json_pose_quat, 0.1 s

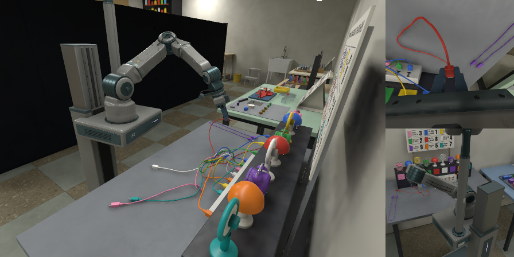R 560 191 161, 42 5 -91, -15 99 -1, 17. Camera 729 -752 526, -32 85 -42, 93 37 4
{"arm": {"position": [0.560, 0.191, 0.161], "rotation": [0.217, -0.076, 0.973, 0.010], "gripper": 0.017}}

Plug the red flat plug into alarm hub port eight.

{"arm": {"position": [0.526, 0.134, 0.169], "rotation": [0.218, -0.008, 0.976, -0.005], "gripper": 0.000}}
